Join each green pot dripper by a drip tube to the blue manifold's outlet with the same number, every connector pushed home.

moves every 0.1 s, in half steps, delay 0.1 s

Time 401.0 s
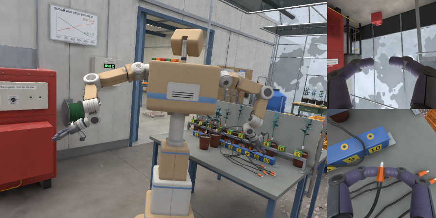C510 R689629617559579515521502402007t500488628i500511629e670518613 L361600524416550478525500403025t500521630i500480631e394528574

R566502431499562537500
R561504453504564535500
R553502475507564529500
R546498490508564526500
R539494502513564521500
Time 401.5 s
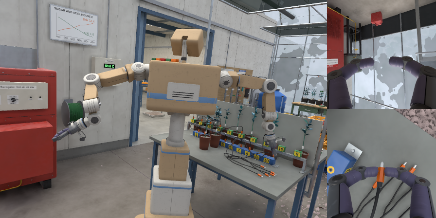C510 R704631601532594491465503406006t500488627i500511629e671509610 L361600524416550478525500403025t500521630i500480631e394528574

R535492509514566517500t500515491i500472475
R533490515515566515500t500513494i500475479
R530486520517566512500t500515492i500473476
R526482525516566507500t500517490i500471473
R523480526515564505500i500470472
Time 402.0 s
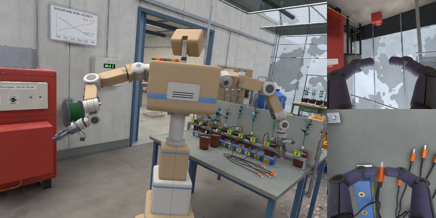C510 R714629604510599492417504445007t500488628i500511629e670514612 L361600524416550478525500403025t500521630i500480631e394527574

R523476528516566503500
R522472530515566500500i500471472
R524470530516566498500t500514493i500474478
R526470529517566497500t500510495i500478482
R531470529518568493500t500507498i500482487
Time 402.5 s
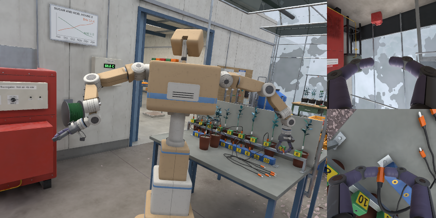C510 R721623611506600502400506504006t500488628i500511629e670516611 L361600524416550478525500403025t500521630i500480631e394527574

R534470526522566490500t500505499i500485489
R539474522524562486500i500485488
R543480517524562480500
R549484513525560474500
R555484509525558469500
